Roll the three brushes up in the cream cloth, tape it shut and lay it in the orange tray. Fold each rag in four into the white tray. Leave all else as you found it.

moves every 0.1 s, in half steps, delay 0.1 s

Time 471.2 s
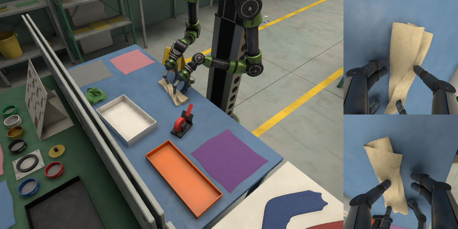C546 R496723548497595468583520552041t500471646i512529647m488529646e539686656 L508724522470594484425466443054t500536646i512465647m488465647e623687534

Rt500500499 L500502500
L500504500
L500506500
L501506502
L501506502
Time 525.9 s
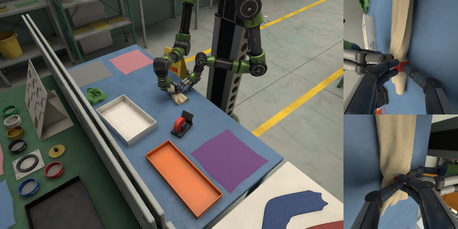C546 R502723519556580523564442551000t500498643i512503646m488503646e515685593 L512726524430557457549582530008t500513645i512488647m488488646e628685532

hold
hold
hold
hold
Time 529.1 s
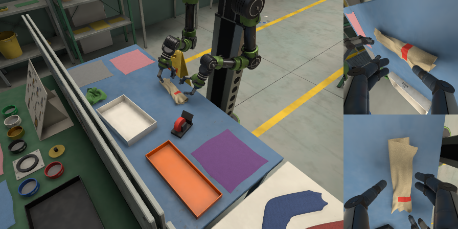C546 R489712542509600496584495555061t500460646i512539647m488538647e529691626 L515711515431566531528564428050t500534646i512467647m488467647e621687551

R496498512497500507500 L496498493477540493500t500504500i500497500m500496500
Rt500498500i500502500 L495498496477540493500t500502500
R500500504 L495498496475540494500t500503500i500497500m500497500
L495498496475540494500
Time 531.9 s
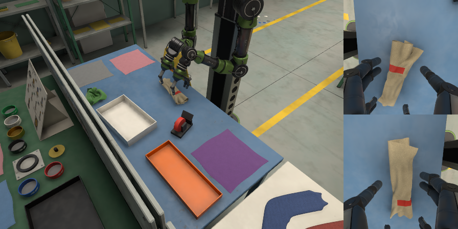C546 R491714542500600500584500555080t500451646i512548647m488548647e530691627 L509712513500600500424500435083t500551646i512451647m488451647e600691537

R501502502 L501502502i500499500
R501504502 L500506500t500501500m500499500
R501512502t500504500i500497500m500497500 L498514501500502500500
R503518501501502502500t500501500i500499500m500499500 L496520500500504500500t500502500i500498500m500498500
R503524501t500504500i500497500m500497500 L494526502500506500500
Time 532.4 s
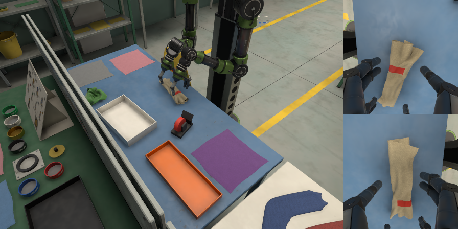C546 R491715542500600500584500555079t500451646i512548647m488548647e530691628 L509713512500600500424500435084t500551646i512450647m488450647e601691537

R503528498t500500499i500500499m500500499 L491530501500508500500
R503530498t500500499i500499500m500499500 L492534503
R504530500t500501500 L494536502500506500500
R503532501t500500501 L497536502
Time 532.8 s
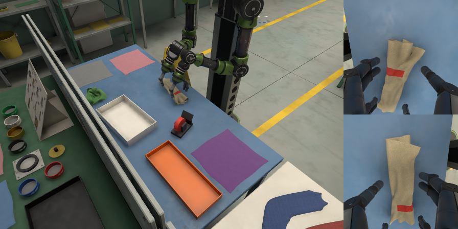C546 R491720541500600500584500554075t500454645i512546646m488546646e530691629 L507719513500600500422500438087t500552646i512449647m488449647e601691537

R501532502i500499500m500499500 L497534502t500499500i500501500m500501500
R501530502 L498532501498502501500i500501500m500500499
R501526502 L499528503i500501500m500500499
R501518502 L501522502i500500499m500499500
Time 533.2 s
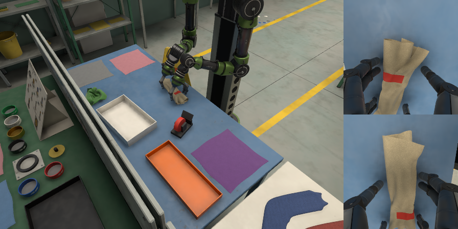C546 R491725541500600501584500554075t500454646i512545647m488545647e530691630 L506725513500600500420500439086t500552646i512449647m488449647e602691538

R502512499t500501499 L501514502i500499500
Li500499500m500500501
hold
R501500502 L501500502
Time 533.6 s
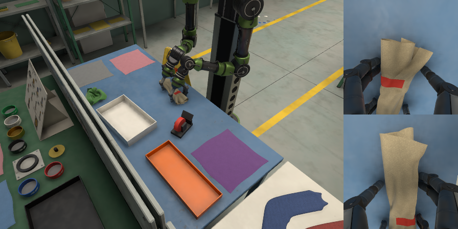C546 R491728541500600500584500554074t500454645i512545646m488545647e531691631 L506728513500600500420500440086t500552646i512449646m488448647e603691538

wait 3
Rt500501500 Lt500498500i500503500m500502500
Rt500504500i500497500m500497500 L503500501t500497500
Rt500505500i500496500m500496500 Lt500499500
Rt500505500i500496500m500496500 Lt500497500i500502500m500502500
Rt500501500 Lt500498500i500502500m500503500
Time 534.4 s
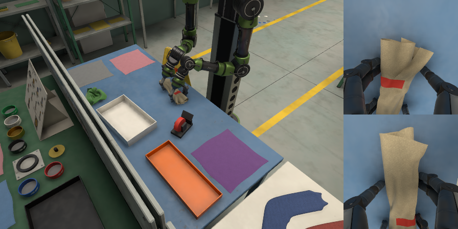C546 R491728541500600500584500554069t500457645i512543646m488543647e531691631 L506728513500600500420500440082t500550646i512451647m488450647e604691538

Lt500497500i500503500m500502500
Rt500501500i500497500m500497500 L504498502t500496500i500504500m500503500
Rt500504500 Lt500495500i500504500m500504500
Rt500505500i500497500m500497500 Lt500495500i500504500m500504500
Rt500500501i500499500m500499500 L502500503t500495500i500504500m500504500
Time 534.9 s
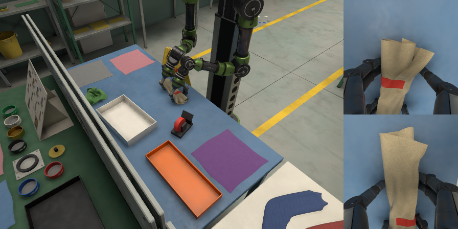C546 R491728541500600500584500554064t500459645i512540646m488541647e531691631 L507728513500600500420500440076t500546646i512454646m488452647e604691538

Rt500500501 Lt500496500i500504500m500504500
Rt500499500i500498500m500498500 Lt500496500i500504500m500505500
Rt500502500i500496500m500496500 L504498502t500496500i500504500m500505500
Rt500503499i500498500m500498500 Li500504500m500505500
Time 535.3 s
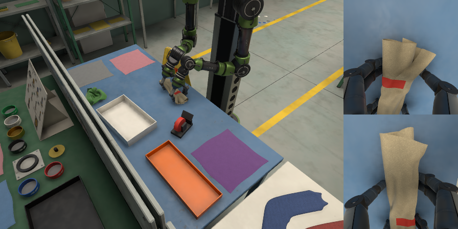C546 R491728541500600500584500554060t500461646i512539647m488539647e531691631 L507728513500600500420500440066t500540646i512459646m488456647e604691538

Rt500505499i500497500m500497500 L504500502
Rt500505499i500497500m500497500 Lt500498500i500503500m500503500
Rt500505500m500496500
Rt500504500i500496500m500496500 Lt500499500i500501500
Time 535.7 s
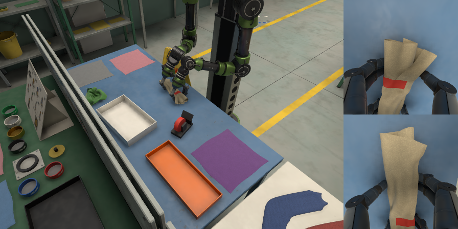C546 R491728541500600500584500554054t500465645i512536647m488537647e531691631 L507728513500600500420500440060t500538646i512462647m488460647e604691538

Rt500504500i500496500m500496500 L504498502t500501500m500502500
Rt500503500i500496500m500496500
Rt500504500i500496500m500496500 Lt500499500i500502500m500504500
Ri500496499m500496499 L502500503t500496500m500502500
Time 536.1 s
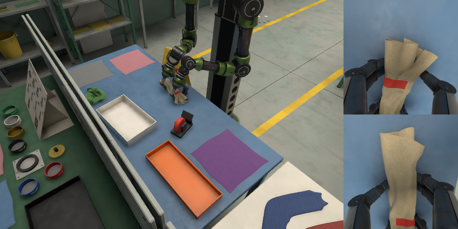C546 R491728541500600500584500554044t500470645i512531647m488532647e531691631 L508728514500600500420500440058t500537646i512463647m488462647e605691538

Rt500503499i500496499m500496499 Lt500494499i500504499m500503499
Rt500503499m500496499 L504500502t500494499
Rt500503500i500497500m500497500 L504498502t500495499i500504500m500503500
L504498502t500496500i500504500m500503500
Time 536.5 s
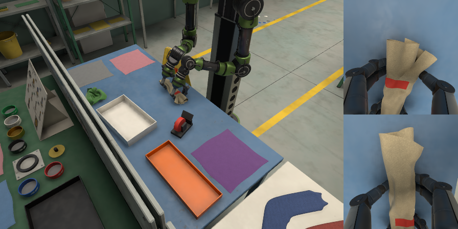C546 R491728541500600500584500554037t500474644i512527646m488528646e531691631 L508728514500600500420500440050t500533645i512466646m488465646e605691538

Rt500502500m500498500 L504498502m500503500
Rt500502500i500498500m500498500 Lt500497500i500503500m500504500
Rt500503500i500498500m500497500 Lt500497500i500503500
Lt500498500
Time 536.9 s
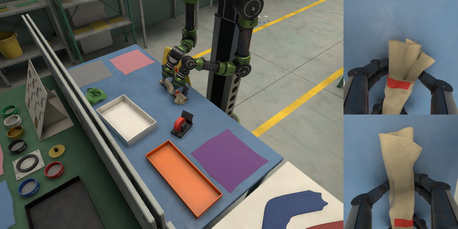C546 R491728541500600500584500554033t500476645i512525646m488526646e531691631 L508728514500600500420500440043t500529645i512470646m488467646e605691538

Rt500501500 Lm500502500
Ri500499500
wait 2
Rt500503500i500498500m500498500 Lt500500501
Ri500497500m500497500 Lt500501500
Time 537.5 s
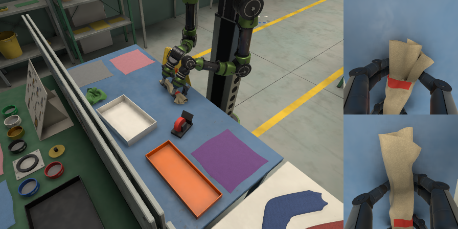C546 R491728541500600500584500554030t500477645i512524646m488524646e531691631 L508728514500600500420500440040t500527645i512472646m488470646e605691538

Rt500504499 Lt500499500
Rt500504499i500496500m500497500 Lt500496499i500503500m500503500
Rt500505499i500496499m500496499 Lt500494499i500504500m500504500
hold
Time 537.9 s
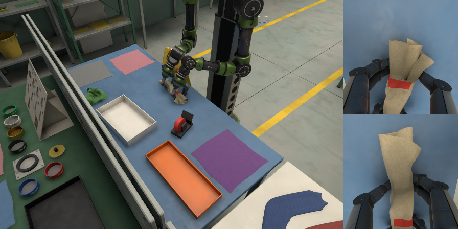C546 R491728541500600500584500554028t500478645i512523647m488523646e531691631 L508728514500600500420500440039t500527645i512472646m488470646e605691538

Lt500496499m500504499
Ri500496499 Lt500496499i500503499
Lt500497500i500502500m500503500
Lt500498500
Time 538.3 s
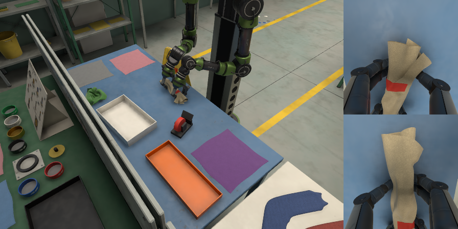C546 R491728541500600500584500554026t500479645i512522646m488522646e531691631 L508728514500600500420500440035t500524645i512474646m488471646e605691538

Lt500499500i500501500m500502500
Rt500504499i500497500
hold
Rt500503499m500497500
Rm500498500
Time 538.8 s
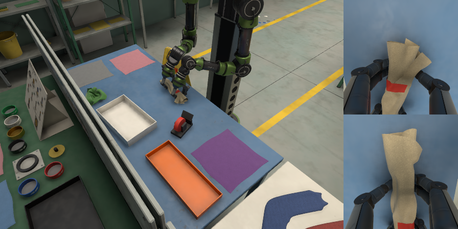C546 R491728541500600500584500554025t500480645i512521646m488522646e531691631 L508728514500600500420500440034t500524645i512474646m488472647e605691538

Rt500502500i500498500
Rt500501500i500499500m500499500 Lt500500501
hold
Rm500498500
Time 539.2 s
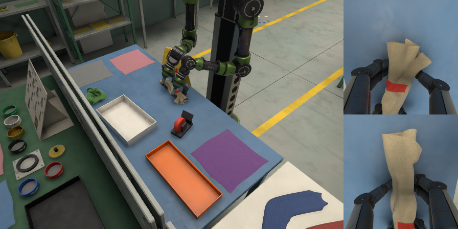C546 R491728541500600500584500554025t500479645i512521647m488522646e531691631 L508728514500600500420500440035t500524645i512474646m488472647e605691538

Lt500499500
Rm500499500
hold
hold
Rt500501500
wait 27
Rt500504499i500497499m500497499 Lt500496498i500503499m500504499
Rt500506498i500496499m500496499 Lt500494498i500504499m500506499
Ri500495499
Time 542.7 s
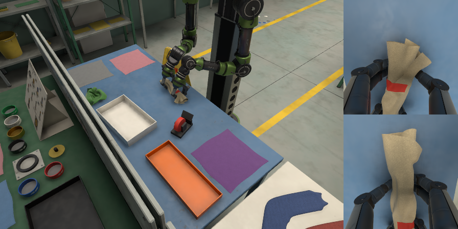C546 R491728541500600500584500554026t500479646i512521647m488522647e531691631 L508728514500600500420500440034t500524646i512474646m488472647e605691538

Rm500496499 Li500504500
hold
hold
Li500504499
hold
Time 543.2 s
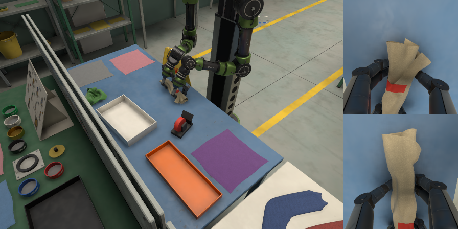C546 R491728541500600500584500554024t500480645i512521647m488521646e531691631 L508728514500600500420500440033t500523645i512475647m488472647e605691538

hold
hold
hold
hold
hold
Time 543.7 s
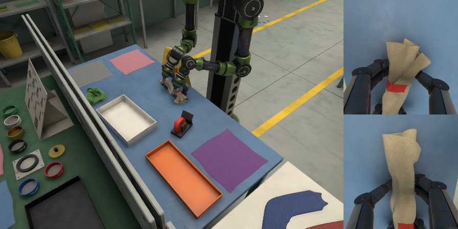C546 R491728541500600500584500554024t500480645i512521647m488521646e531691631 L508728514500600500420500440033t500523645i512475646m488473647e605691538

hold
hold
hold
hold
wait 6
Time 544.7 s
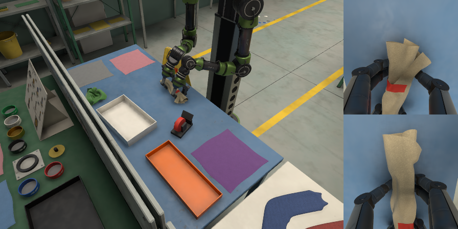C546 R491728541500600500584500554024t500480645i512521647m488521646e531691631 L508728514500600500420500440032t500523645i512475646m488473647e605691538

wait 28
R501494502 L501494502
R501488502 L501490502
R500478500 L501478502
R500468500 L501468502
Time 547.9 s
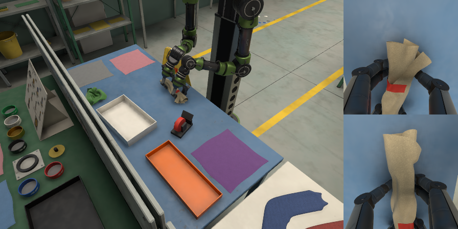C546 R491727541500600500584500554024t500480645i512521647m488521646e531691631 L508727514500600500420500440032t500523645i512475646m488473647e605691538

R499460498498500501500 L500458500
R499452498 L500452500499498503500
R498448497498498504500 L497448499
R496448498 L496448498498498504500
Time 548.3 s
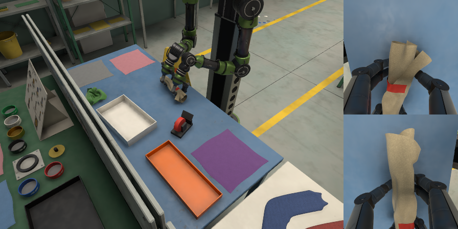C546 R491721541499600500584501554024t500480645i512521647m488521646e530691629 L508721514499600500420499440032t500523645i512475646m488473647e604691538

R495448496498498504500 L496448498497498502500
R494448494498498504500 L496448498497498502500
R494448494498498504500 L496448498498498504500
R494450494498496504500 L496448498498498504500
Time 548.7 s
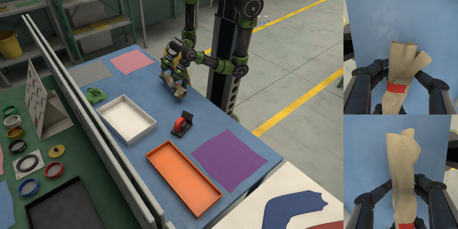C546 R489713540497600498583503555024t500480645i512521647m488521646e529691627 L507713513498600498421497439032t500523645i512475646m488473647e601691537

R495452496498498504500 L496452498498498504500
R495458496498498504500 L496458498498498504500
R496468498 L497468499498498504500
R497478499498498501500 L497478499
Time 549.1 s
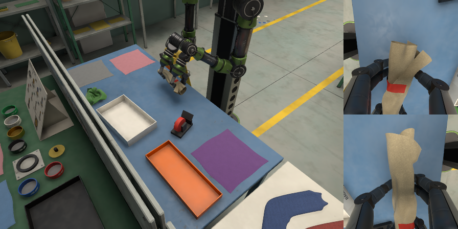C546 R488705539495600497583506556024t500480645i512521647m488521646e528691623 L506704512495600497422494438032t500523645i512475646m488473647e597691537

R500488500
hold
L501496502
hold
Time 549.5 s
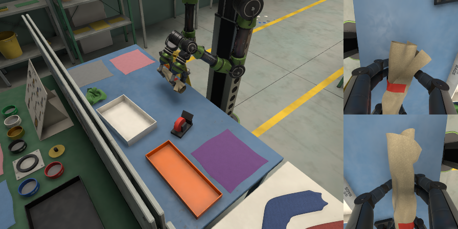C546 R488702539495600496582507557024t500480645i512521647m488521646e528691622 L506702512494600496422493437032t500523645i512475646m488473647e596691536

hold
hold
hold
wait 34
B500504500
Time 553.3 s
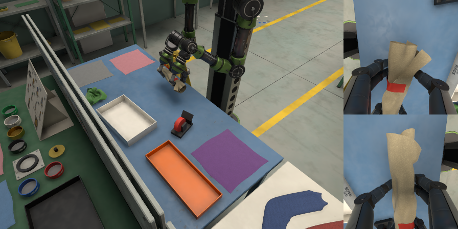C546 R488702539495600496582507557024t500480645i512521647m488521646e528691622 L506702512494600496422493437032t500523645i512475646m488473647e596691536

B500511500
B500519500
B499526500
B499534500
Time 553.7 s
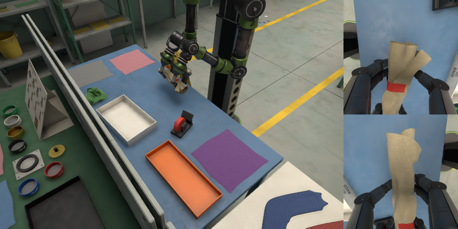C546 R491702535495600496582507557024t500480645i512521647m488521646e530691618 L509702508495600496422493437032t500523645i512475646m488473647e598691533

B499541501
B499547501
B499552500
B500558500
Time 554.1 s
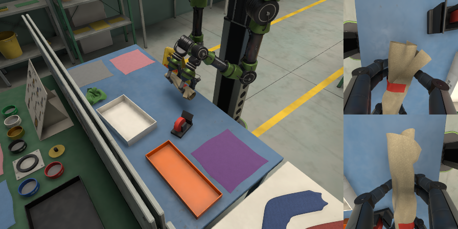C546 R502702520495600496582507557024t500480645i512521647m488521646e541691605 L520702494494600496422493437032t500523645i512475646m488473647e609691520

B499563500
B499566501
B499569501
B499571501
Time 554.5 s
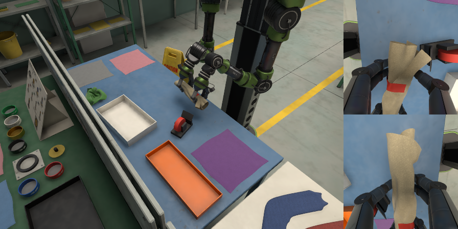C546 R519702499495600496582507557024t500480645i512521647m488521646e557691584 L537702472494600496423493437032t500523645i512475646m488473647e625691499

B498572500
B498572500
B499572500
B499571501
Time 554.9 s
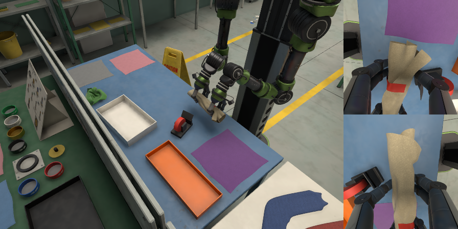C546 R538702474495600496582507557024t500480645i512521647m488521646e576691560 L557702448494600496423493437032t500523645i512475646m488473647e644691475

B499568501
B499565500
B499561500
B499557500
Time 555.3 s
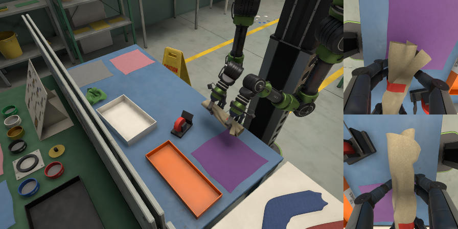C546 R556702451494600496582507557024t500480645i512521647m488521646e594691537 L575702424494600496423493437032t500523645i512475646m488473647e662691452

B499551501
B499545501
B499538500
B500532500
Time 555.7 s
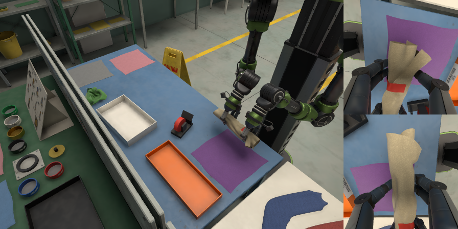C546 R569702436494600496582507557024t500480645i512521647m488521646e608691519 L587702409494600496423493437032t500523645i512475646m488473647e676691435

B500525500
B500517500
R499498503 B500509500
hold
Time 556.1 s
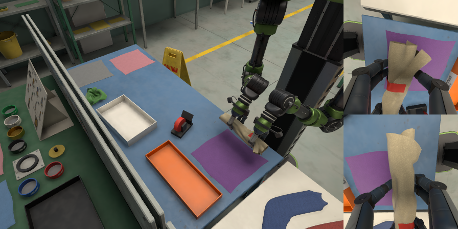C546 R575702427494600496582507557024t500480645i512521647m488521646e615691511 L593702401494600496423493437032t500523645i512475646m488473647e683691426

hold
hold
hold
hold
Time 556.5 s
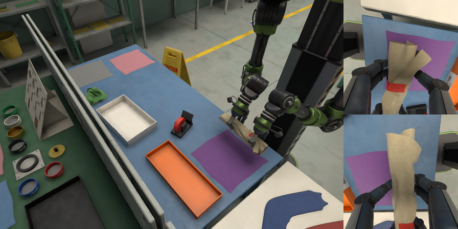C546 R575702427495600496582507557024t500480645i512521647m488521646e615691510 L593702401494600496423493437032t500523645i512475646m488473647e684691425

hold
hold
hold
hold
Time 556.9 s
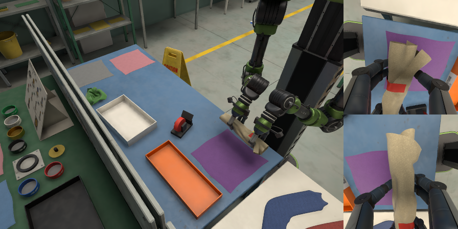C546 R575702427495600496582507557024t500480645i512521647m488521646e615691510 L594702400494600496423493437032t500523645i512475646m488473647e684691425

hold
hold
hold
hold
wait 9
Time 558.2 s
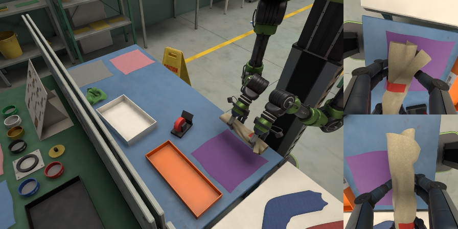C546 R575702427495600496582507557024t500480645i512521647m488521646e615691510 L594702400494600496423493437032t500523645i512475646m488473647e684691425

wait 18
R494498499 L494498499
R486498492 L486498492
R470500483 L470500483
R456500476 L456500476
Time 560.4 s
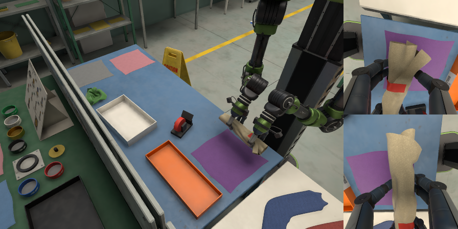C546 R574702426495600496582507557024t500480645i512521647m488521646e615691509 L593702400494600496423493437032t500523645i512475646m488473647e683691425

R440500469 L442502468
R430500464498498501500 L433500465498498501500
R425500460 L426500462
R424500458 L425500460
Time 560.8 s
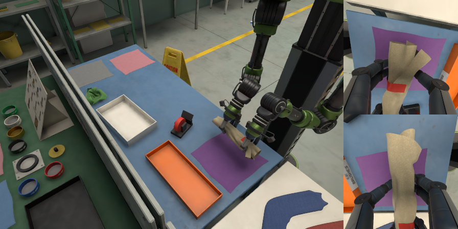C546 R565702421495600496582506558024t500480645i512521647m488521646e611691502 L584702395495600496423493437032t500523645i512475646m488473647e673691423

R424500458 L425500460
R424500458 L425498460499498503500
R425498460499498503500 L425498460
R425498460 L425498460
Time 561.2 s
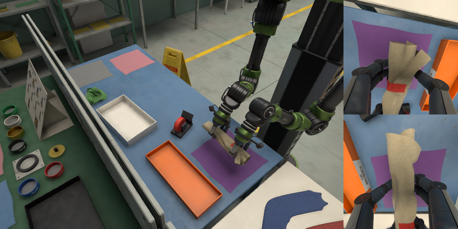C546 R550703413495600496581507558024t500480645i512521647m488521646e605689493 L569702387494600495424493436032t500523645i512475646m488473647e661689420

R425500460 L425500460
R424500458 L425500460
R424500458 L425502460499498503500
R424502458498498501500 L425502460
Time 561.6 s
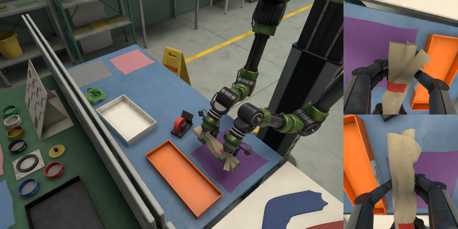C546 R537703405494600496581507559024t500480645i512521647m488521646e598685485 L556703379494600495424492436032t500523645i512475646m488473647e650685416

R427504459 L427504459
R427508459497498502500 L427506459498498501500
R428510458 L429510459
R428514458498498504500 L429514459498498504500
